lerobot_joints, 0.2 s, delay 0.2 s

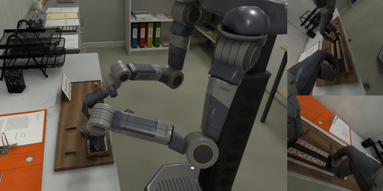R joints -18 11 -6 96 -18 -75 31, 490 -79 797, 0 0 -100, 99 -11 0, 15, tips 12 32 124, 25 61 125, 6 63 125, -10 42 56, -22 41 52. L joints 36 32 -53 82 56 -79 -55, 487 101 803, 0 0 -100, -30 95 0, 8, tips 18 -37 123, 23 -59 124, 5 -62 125, -10 -41 57, -21 -41 52. Torso joints 576. Base. Camera 481 807 1461, -19 -82 -54, -98 20 4
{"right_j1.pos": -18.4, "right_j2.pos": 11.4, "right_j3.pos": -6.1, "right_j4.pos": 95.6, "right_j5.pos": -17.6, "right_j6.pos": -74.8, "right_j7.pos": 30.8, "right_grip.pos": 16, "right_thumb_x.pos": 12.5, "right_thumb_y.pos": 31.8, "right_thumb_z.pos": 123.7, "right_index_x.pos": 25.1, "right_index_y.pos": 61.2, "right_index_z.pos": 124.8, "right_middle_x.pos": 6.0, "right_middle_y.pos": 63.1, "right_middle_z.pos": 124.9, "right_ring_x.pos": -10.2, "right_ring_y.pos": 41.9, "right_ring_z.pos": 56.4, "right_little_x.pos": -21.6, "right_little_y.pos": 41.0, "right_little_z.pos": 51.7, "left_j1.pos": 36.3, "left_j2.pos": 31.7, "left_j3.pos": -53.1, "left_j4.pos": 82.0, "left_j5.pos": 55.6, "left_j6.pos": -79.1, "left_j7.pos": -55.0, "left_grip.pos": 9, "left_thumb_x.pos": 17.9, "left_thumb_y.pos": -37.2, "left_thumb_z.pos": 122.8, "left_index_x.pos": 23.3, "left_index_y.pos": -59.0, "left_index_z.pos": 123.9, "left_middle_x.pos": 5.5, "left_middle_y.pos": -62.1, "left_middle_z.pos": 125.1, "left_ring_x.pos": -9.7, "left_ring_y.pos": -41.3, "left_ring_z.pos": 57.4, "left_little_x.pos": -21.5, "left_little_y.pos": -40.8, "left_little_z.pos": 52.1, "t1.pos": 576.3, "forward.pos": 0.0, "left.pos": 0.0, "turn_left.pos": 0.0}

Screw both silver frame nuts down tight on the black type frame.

{"right_j1.pos": -20.6, "right_j2.pos": 12.9, "right_j3.pos": -6.6, "right_j4.pos": 94.0, "right_j5.pos": -22.7, "right_j6.pos": -78.5, "right_j7.pos": 40.7, "right_grip.pos": 0, "right_thumb_x.pos": 20.7, "right_thumb_y.pos": 62.0, "right_thumb_z.pos": 110.6, "right_index_x.pos": 21.7, "right_index_y.pos": 47.2, "right_index_z.pos": 119.0, "right_middle_x.pos": 5.5, "right_middle_y.pos": 47.1, "right_middle_z.pos": 117.7, "right_ring_x.pos": -10.6, "right_ring_y.pos": 42.1, "right_ring_z.pos": 55.7, "right_little_x.pos": -20.9, "right_little_y.pos": 40.3, "right_little_z.pos": 52.4, "left_j1.pos": 36.3, "left_j2.pos": 31.4, "left_j3.pos": -53.3, "left_j4.pos": 81.7, "left_j5.pos": 55.3, "left_j6.pos": -79.0, "left_j7.pos": -55.1, "left_grip.pos": 1, "left_thumb_x.pos": 15.8, "left_thumb_y.pos": -36.3, "left_thumb_z.pos": 121.8, "left_index_x.pos": 23.0, "left_index_y.pos": -63.1, "left_index_z.pos": 124.0, "left_middle_x.pos": 6.3, "left_middle_y.pos": -62.0, "left_middle_z.pos": 123.1, "left_ring_x.pos": -9.7, "left_ring_y.pos": -38.9, "left_ring_z.pos": 59.9, "left_little_x.pos": -20.7, "left_little_y.pos": -38.5, "left_little_z.pos": 54.5, "t1.pos": 576.2, "forward.pos": 0.1, "left.pos": -0.1, "turn_left.pos": 0.0}
